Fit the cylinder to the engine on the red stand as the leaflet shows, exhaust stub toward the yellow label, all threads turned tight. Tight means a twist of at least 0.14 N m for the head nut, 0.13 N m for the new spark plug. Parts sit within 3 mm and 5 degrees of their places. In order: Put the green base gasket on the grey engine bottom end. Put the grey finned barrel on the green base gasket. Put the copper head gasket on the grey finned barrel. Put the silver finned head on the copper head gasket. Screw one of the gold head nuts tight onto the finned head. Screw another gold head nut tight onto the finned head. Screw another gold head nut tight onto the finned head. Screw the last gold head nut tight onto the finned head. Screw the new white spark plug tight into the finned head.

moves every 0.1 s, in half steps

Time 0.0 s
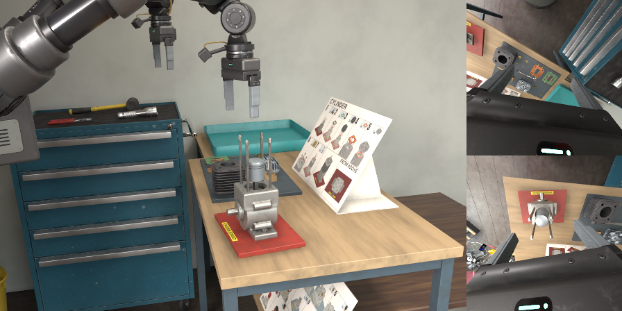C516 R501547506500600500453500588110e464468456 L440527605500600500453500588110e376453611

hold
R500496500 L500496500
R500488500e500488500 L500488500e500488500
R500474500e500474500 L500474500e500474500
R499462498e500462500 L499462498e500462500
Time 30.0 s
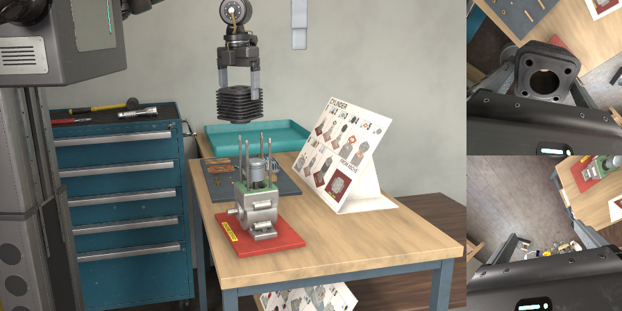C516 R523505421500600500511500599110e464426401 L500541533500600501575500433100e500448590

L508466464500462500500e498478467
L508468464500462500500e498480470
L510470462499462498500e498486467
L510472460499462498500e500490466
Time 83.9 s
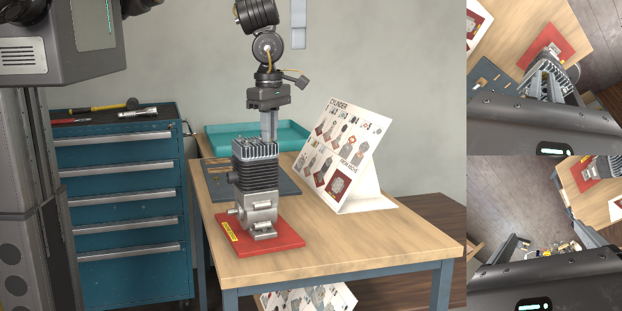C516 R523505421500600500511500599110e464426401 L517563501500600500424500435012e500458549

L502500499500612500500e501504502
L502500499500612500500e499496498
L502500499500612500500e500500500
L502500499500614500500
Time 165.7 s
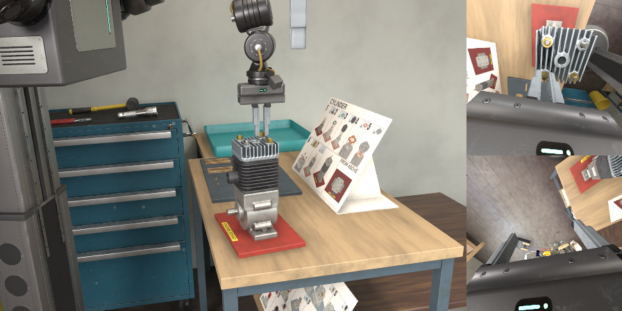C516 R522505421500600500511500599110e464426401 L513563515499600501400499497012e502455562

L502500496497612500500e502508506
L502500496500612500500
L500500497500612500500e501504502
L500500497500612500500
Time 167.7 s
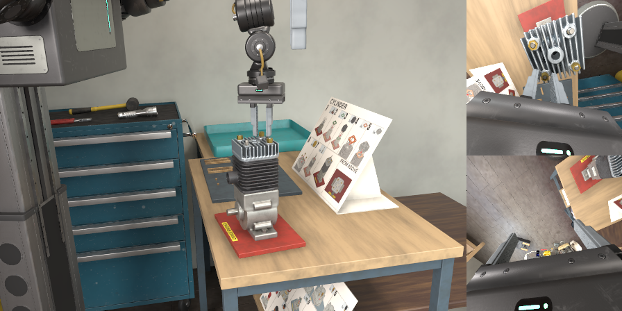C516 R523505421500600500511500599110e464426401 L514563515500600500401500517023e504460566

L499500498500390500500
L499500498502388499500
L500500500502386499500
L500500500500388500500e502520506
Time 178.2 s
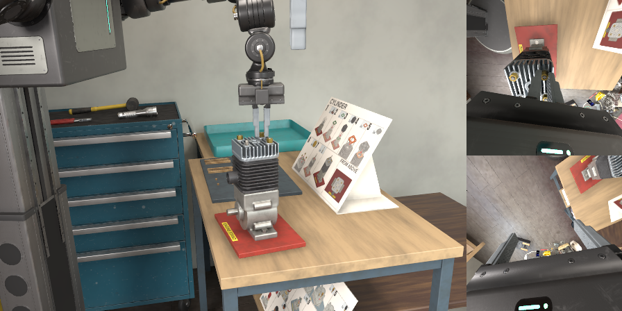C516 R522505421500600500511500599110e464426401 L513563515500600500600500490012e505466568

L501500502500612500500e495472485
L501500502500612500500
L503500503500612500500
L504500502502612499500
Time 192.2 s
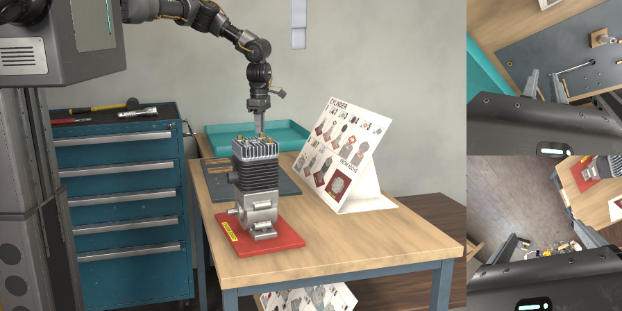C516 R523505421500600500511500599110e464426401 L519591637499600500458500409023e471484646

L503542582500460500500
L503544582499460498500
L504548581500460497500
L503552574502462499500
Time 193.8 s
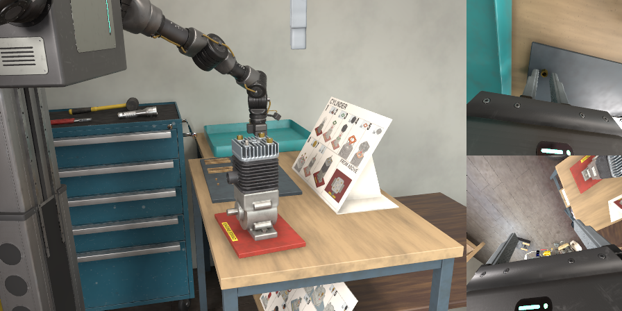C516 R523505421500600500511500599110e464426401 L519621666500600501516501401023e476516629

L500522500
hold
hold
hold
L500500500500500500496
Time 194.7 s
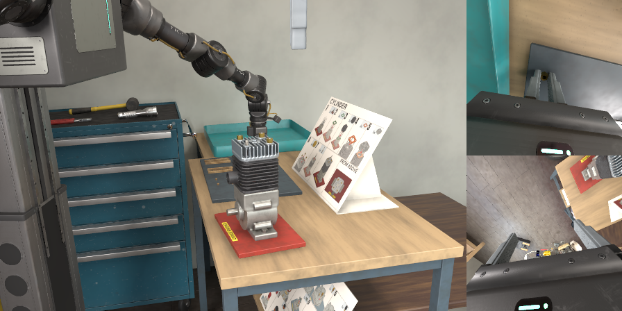C516 R523505421500600500511500599110e464426401 L519623666500600501516501401015e476522625

L500500500500500500496
hold
L500500500500500500497
hold
hold
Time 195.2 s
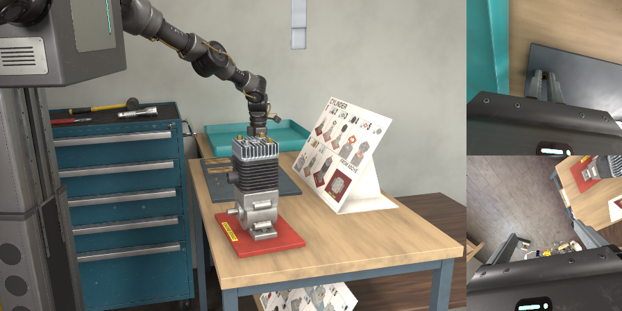C516 R523505421500600500511500599110e464426401 L519623666500600501516501401012e476522624

L499486498500498500497
L498464494500494500500
L496446480500486500500
L495434454500478500500
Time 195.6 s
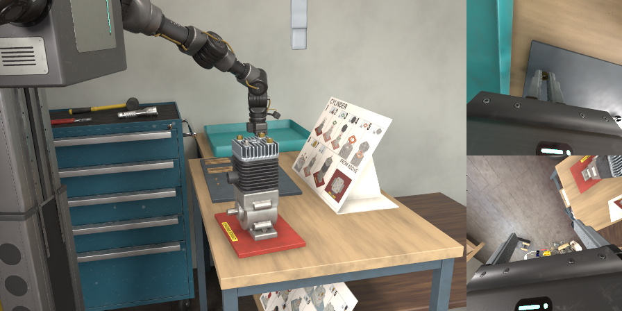C516 R523505421500600500511500599110e464426401 L519618665500600501519501402012e475512633

L495430436500474500500
L493430419500468500500
L491436404498464501500
L489442396498464501500
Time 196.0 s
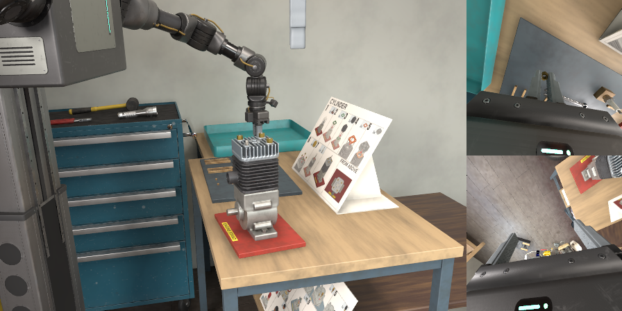C516 R522505421500600500511500599110e464426401 L517603649500600501541501409012e466499647

L491446392497462500500
L489450393498462501500
L488454394498462501500
L486454390498462501500
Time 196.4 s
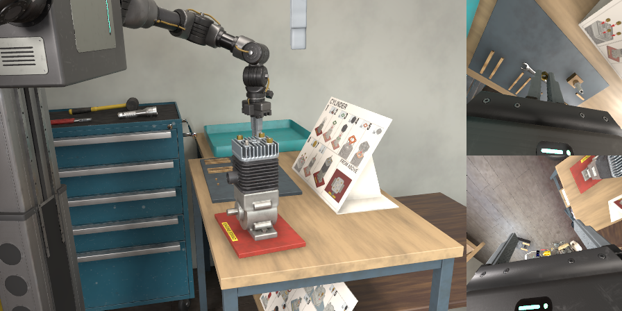C516 R523505421500600500511500599110e464426401 L515592627501600501564501423012e466496648

L486456390498462501500e530490479
L489456387498462501500e542476472
L489458387498462501500e552466463
L488458389498462501500e558460454
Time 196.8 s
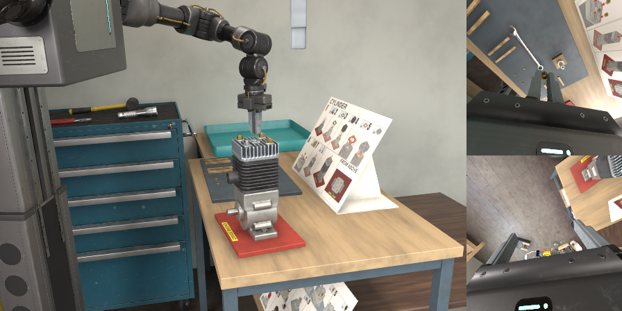C516 R523505421500600500511500599110e464426401 L513583604501600501582500443012e473492643

L487458387498462501500e563454445
L486460390500464503500e565450435
L488458391500464503500e566440427
Re498500501 L488458391500462500500e561444421
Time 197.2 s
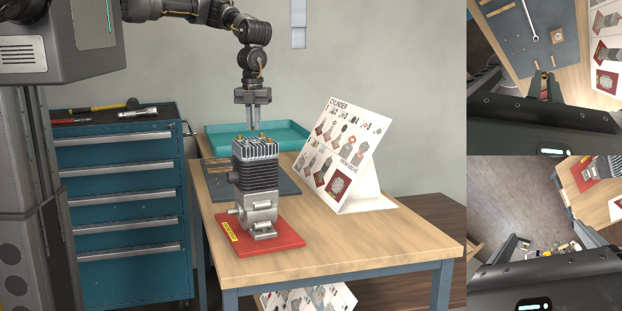C516 R523505421500600500511500599110e464426401 L511574581500600501594500466012e486481630

L488458391500462500500e555450417
L486458390498464501500e550454411
L488460391498464501500e545452405
L489460390500462500500e541456401
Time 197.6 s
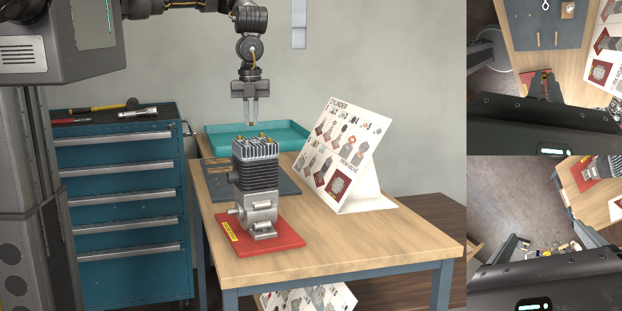C516 R523505421500600500511500599110e464426401 L509565558500600500600500492012e497471612

L489462390500462500500e534466402
L489462387498462501500e526458393
L486468390498464501500e519464394
L488468389500464500500e513470393
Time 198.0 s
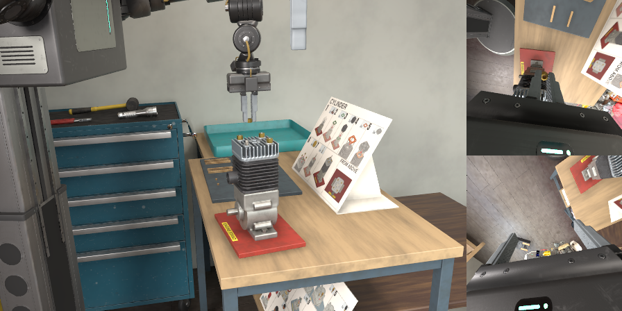C516 R523505421500600500511500599110e464426401 L506558536500600501598500519012e503463590

L488470386500462500500e506468388
L488476386500462500500e499472387
L488484386500464500500e495488390
L488498389500466500500
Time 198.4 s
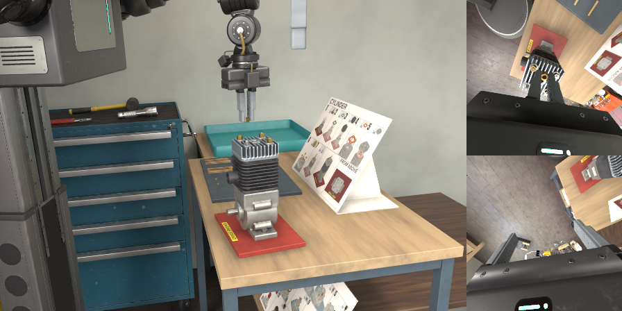C516 R523505421500600500511500599110e464426401 L504553512500600501590500545012e503458566

L488514401499468498500
L493532434499474498500
L497538466497482500500
L499526490
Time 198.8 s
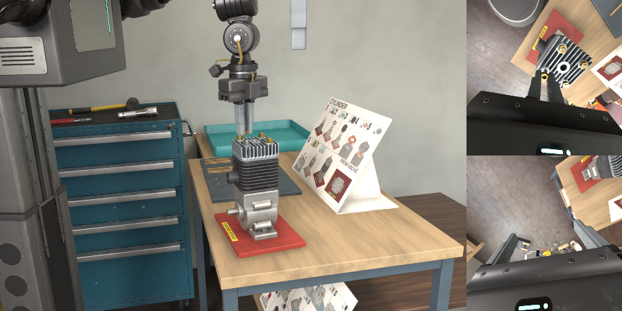C516 R523505421500600500511500599110e464426401 L502558497500600501579500561012e502464552

L500510500500498500500
hold
hold
L500498500499490498500
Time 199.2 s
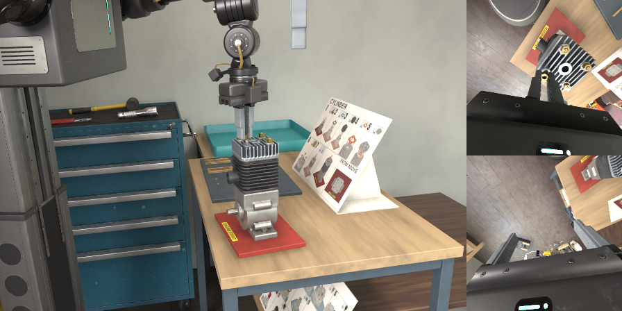C516 R523505421500600500511500599110e464426401 L502559497500600501579500561012e502466551

L503500500499478498500
L505500503497472500500
L505500503497470500500
L503502503500472500500
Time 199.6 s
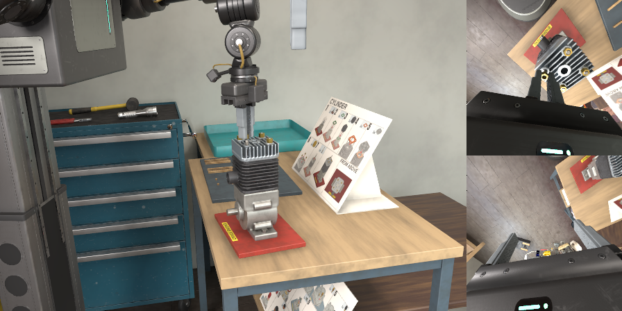C516 R523505421500600500511500599110e464426401 L503559497500600500569500573012e503467553

L501504502500478500500
L502508499500488500500
L500512500e499502496
L500514500500498500500
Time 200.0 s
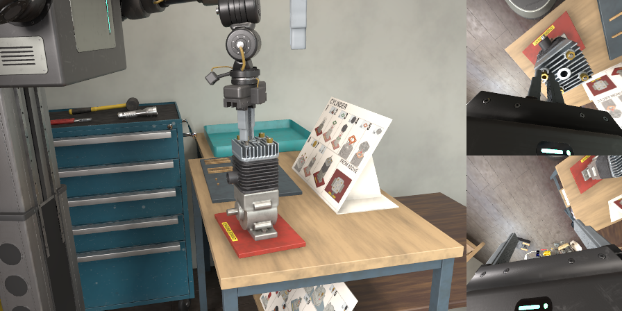C516 R523505421500600500511500599110e464426401 L504561497500600500558500581012e503469553

L500512500500506500500
L500508500500542500500
L497504500500582500500
L497504500500606500500
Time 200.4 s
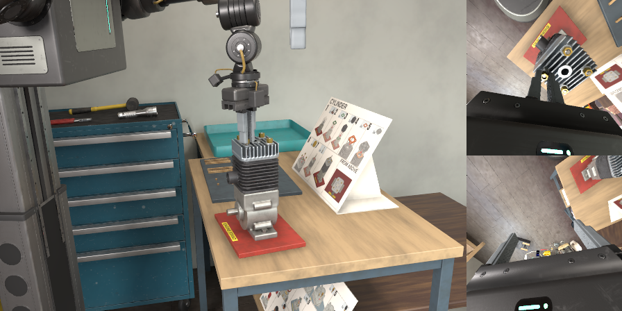C516 R522505421500600500511500599110e464426401 L504562497500600500578500562012e503468552

L497504500500610500500e495474491
L498504501500610500500
L498504501502608499500
L498504501502610499500e493476485
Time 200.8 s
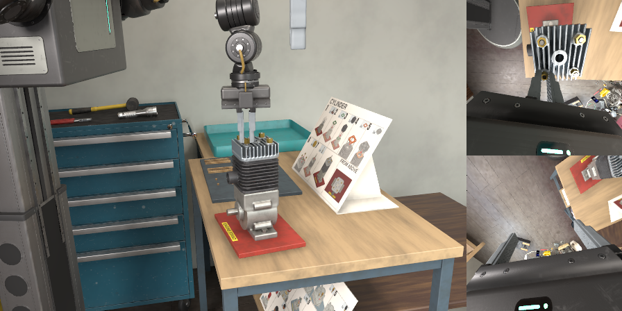C516 R522505421500600500511500599110e464426401 L504562497500600500599500489012e502462550

L498504501500608500500
L500504500500608500500
L500504500502610499500e490474482
L500504500502610499500
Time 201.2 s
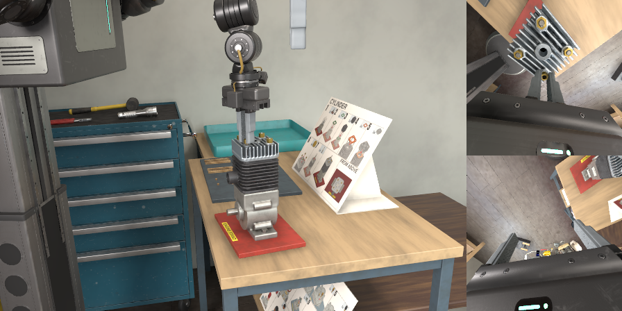C516 R522505421500600500511500599110e464426401 L503562497500600500564499423012e500457548

L500504500500610500500
L500504500500610500500e496494493
L500504500500610500500e500500500
L500504500500608500500e501504502
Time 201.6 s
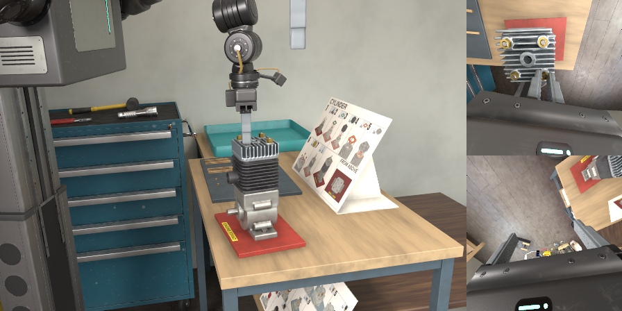C516 R522505421500600500511500599110e464426401 L503562497500600500502500400012e499454546

L500504500500610500500e501504502
L500504500500610500500e500500500
L500504500500610500500e500504497
L500504500499610498500e500500500
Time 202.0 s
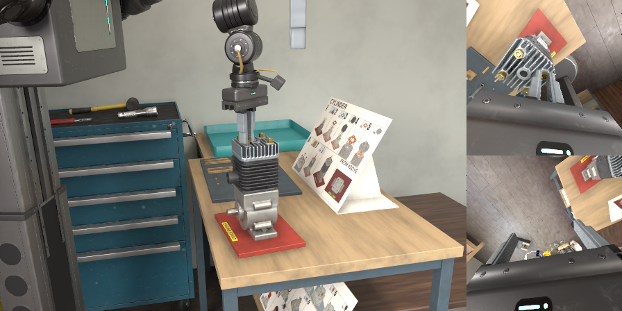C516 R522505421500600500511500599110e464426401 L503562497500600500425500434012e499454546

L499504498499610498500e501504502
L499504498500610500500e500504497
L499504498500608500500e502506499
L499504498500608500500e500504497
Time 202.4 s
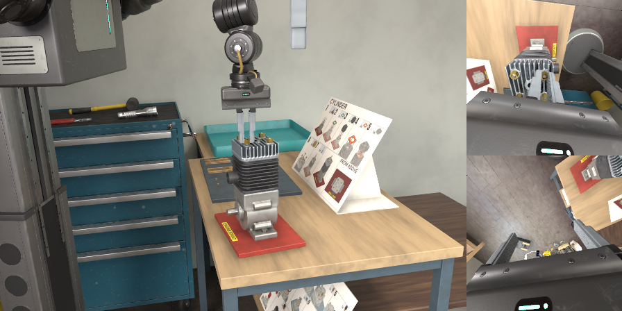C516 R523505421500600500511500599110e464426401 L504562497500600500400500505012e499454546

L499502498500610500500e501504502
L499502498500610500500e500502500
L499502498500610500500e500502500
L499502498500610500500e499500496
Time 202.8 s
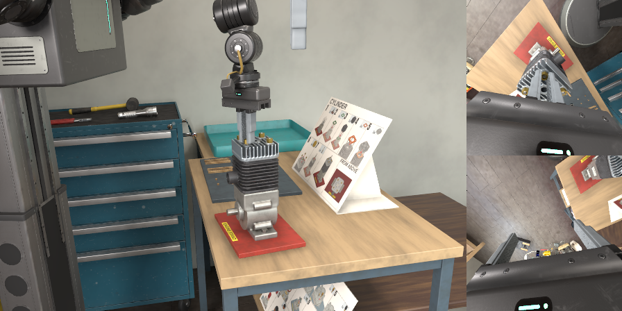C516 R523505421500600500511500599110e464426402 L504563497500600500432501573012e499454546

L499502498500602500500
L499502498500566500500
hold
hold
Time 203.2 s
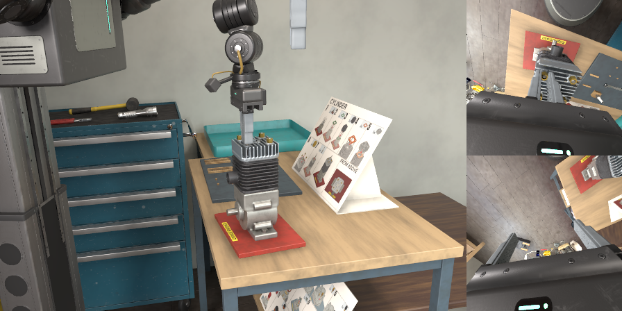C516 R523505421500600500511500599110e464426401 L504563497500600500475500597012e498453545

L497502500500500500500
L497502500500500500511
hold
hold
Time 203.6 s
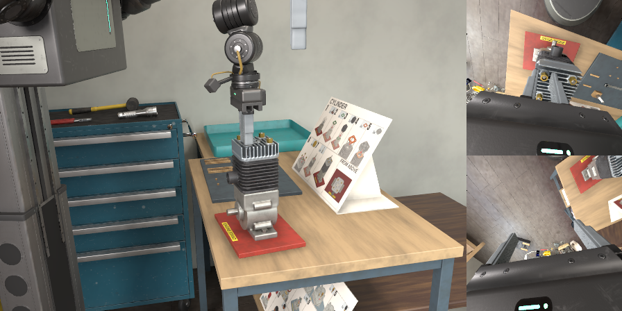C516 R523505421500600500511500599110e464426401 L504563497500600500475500597023e498453545

hold
L500500500500492500500
L501500502500454500500
L501498502500414500500
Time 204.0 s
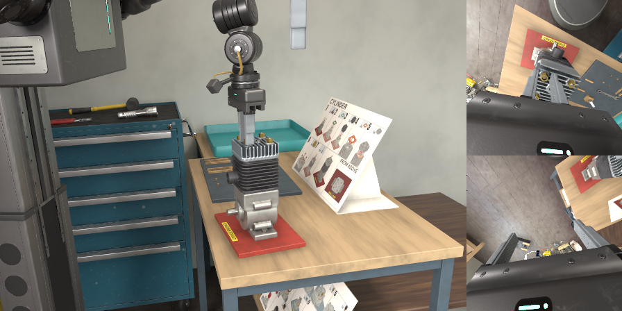C516 R522505421500600500511500599110e464426401 L504563497500600500455500589023e498454546

L500498500500394500500
L500498500500388500500
L501500502500386500500
L500500500500388500500
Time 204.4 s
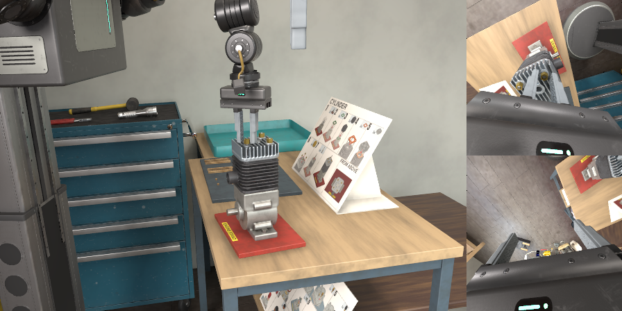C516 R523505421500600500511500599110e464426401 L504563497500600500405500531023e501459549

L498500501500388500500
L498500501500388500500
L500500500500388500500
L500502500500386500500e505522509
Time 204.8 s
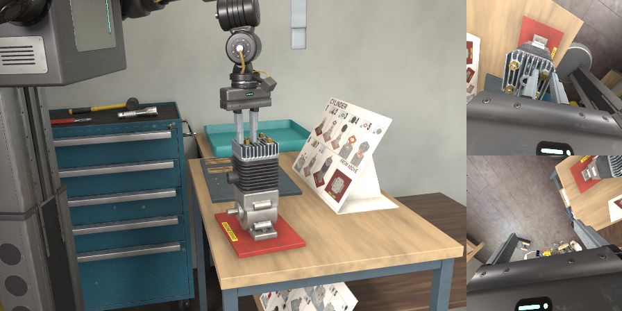C516 R523505421500600500511500599110e464426401 L504563497500600500412500452023e502466552

L500500500500388500500
L500500500500388500500e504520507
L500500500500388500500e500502500
L500500500500388500500
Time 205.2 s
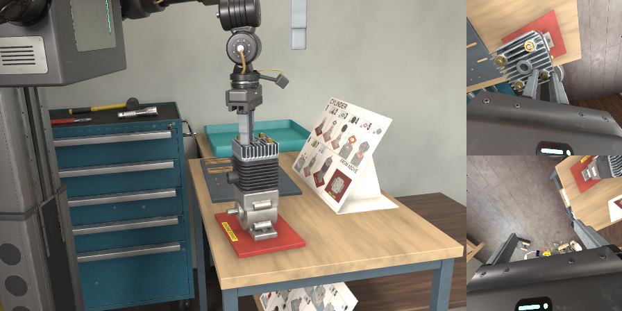C516 R523505421500600500511500599110e464426401 L504563497500600500464500407023e503468553

L498500501500390500500e500498500
L498500501500388500500
L500500500500386500500e500494500
L500500500500388500500e500494500
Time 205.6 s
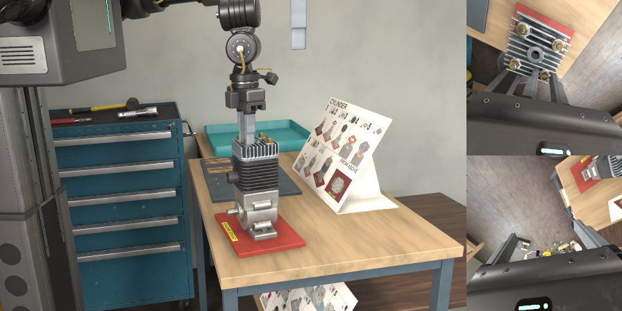C516 R523505421500600500511500599110e464426401 L504563497500600500551499414023e503469553

L500498500500388500500e500494500
L497500500500388500500e500498500
L500500500500386500500e501504502
L500500500498386501500e500500500
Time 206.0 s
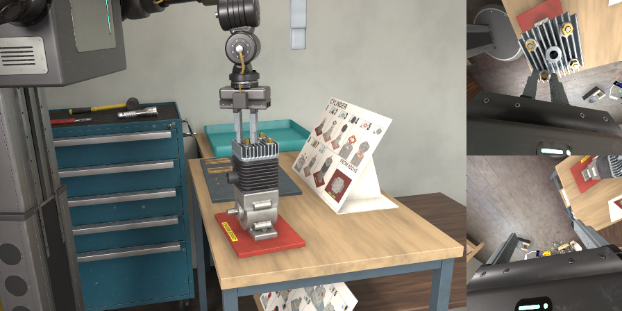C516 R523505421500600500511500599110e464426401 L504562497501600500597499478023e503469553

L500500500498388501500
L498500501500388500500e500500500
L500500500500388500500e500498500
L500498500500396500500
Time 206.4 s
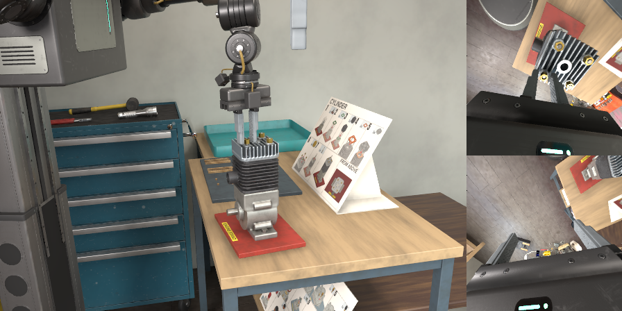C516 R523505421500600500511500599110e464426401 L504563497501600500584500554023e503469553

L500500500498432501500
L500500500498472501500
hold
hold
L498500501500502500486
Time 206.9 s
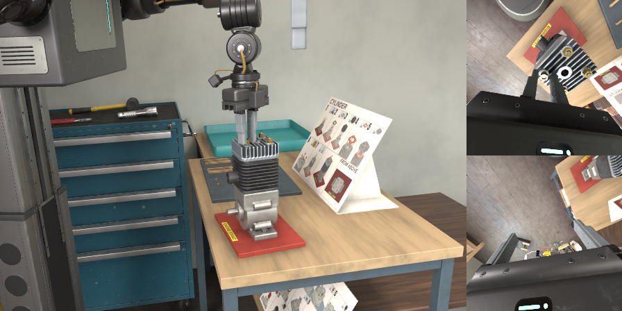C516 R523505421500600500511500599110e464426401 L504563497500600499571500571023e503471554

hold
hold
hold
L500500500500508500500
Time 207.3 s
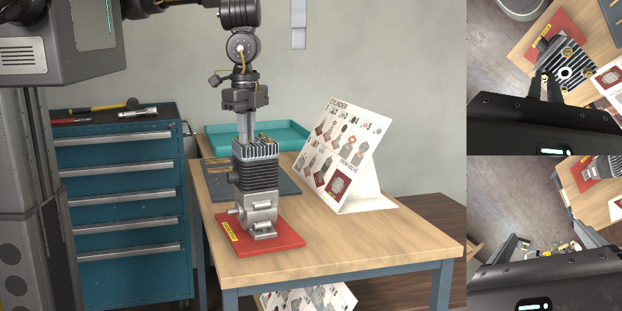C516 R523505421500600500511500599110e464426401 L503563497500600499571500570012e503471554

L500500500502544499500
L500500500502586499500e496478490
L500500500500606500500
L500500500500612500500e495470491
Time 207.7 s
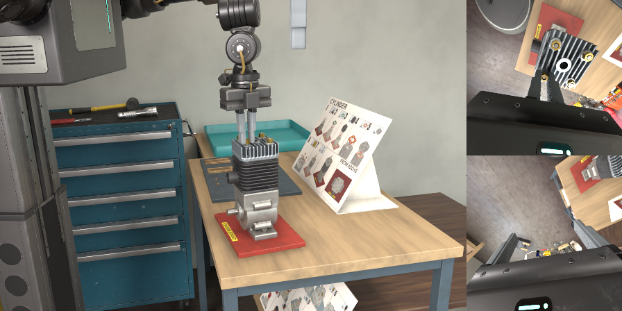C516 R523505421500600500511500599110e464425401 L504563497500600500596500527012e503467553

L500500500502612499500
L500500500502614499500
L500500500500612500500e494474490
L500500500500612500500
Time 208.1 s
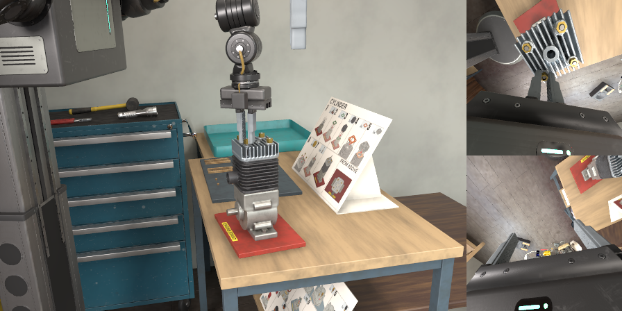C516 R523505421500600500511500599110e464426401 L504563497500600500586500449012e501462550

L500500500502612499500
L500500500502612499500e490472482
L500500500500612500500
L498500501500612500500
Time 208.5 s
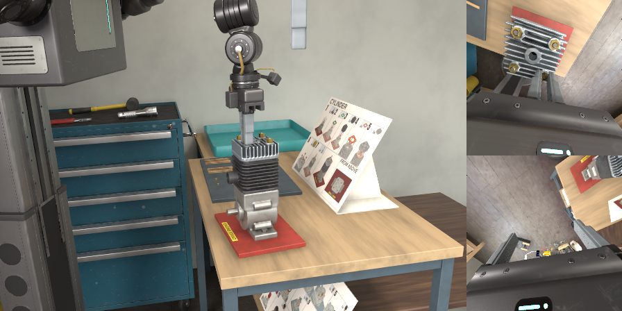C516 R523505421500600500511500599110e464426401 L504563497500600500524500403012e500456547

L498500501500612500500e495486494
L498500501500612500500e496492495
L498500501500612500500e500500500
L498500501500612500500
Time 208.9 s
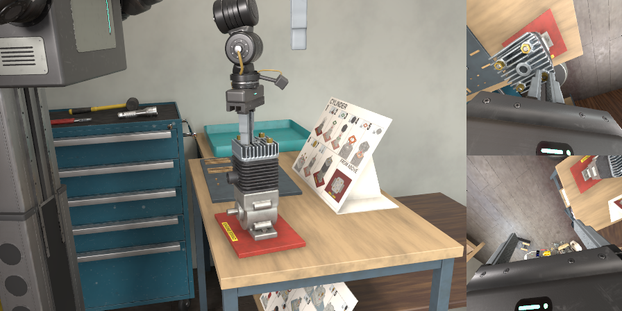C516 R523505421500600500511500599110e464426401 L504563497500600500446500416012e499454546

L498500501500614500500e501502502
L498500501500612500500e504506507
L498500501500610500500e501504502
L498500501499612498500e500500500
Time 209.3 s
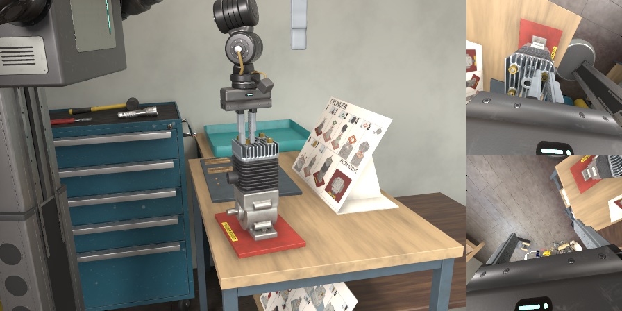C516 R523505421500600500511500599110e464426401 L504563497500600500404500471012e499455546

L498500501499614498500e500498500
L498500501500612500500e500500500
L500500503502610499500e499498498
L500500503502612499500e501506502
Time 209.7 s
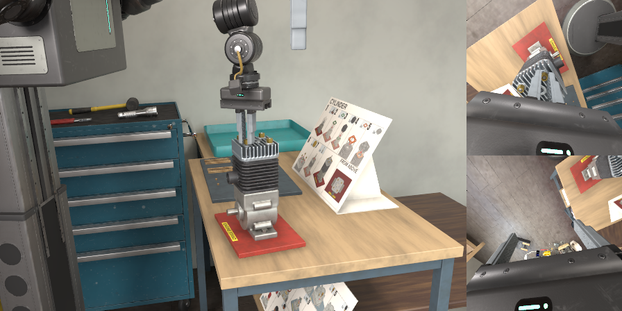C516 R523505421500600500511500599110e464426401 L504563497500600499418501557012e499454546

L501500502502614499500
L501500502500604500500
L501500502500568500500
hold
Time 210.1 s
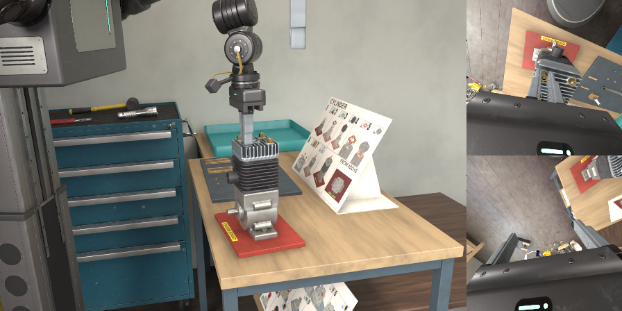C516 R522505421500600500511500599110e464426402 L503563497500600499473501596012e498453545

hold
hold
L500500500500500500511
hold
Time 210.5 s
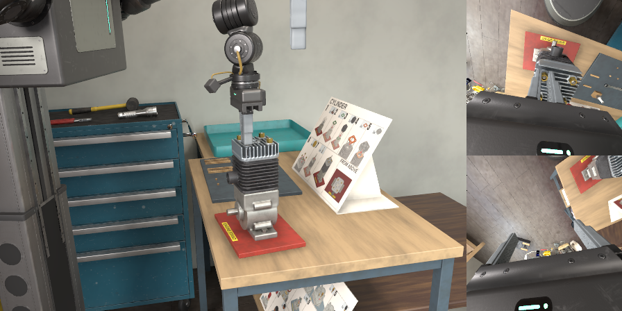C516 R522505421500600500511500599110e464426402 L503563497500600499475501597014e498453545

hold
hold
L500500500500492500500
L500500500500456500500
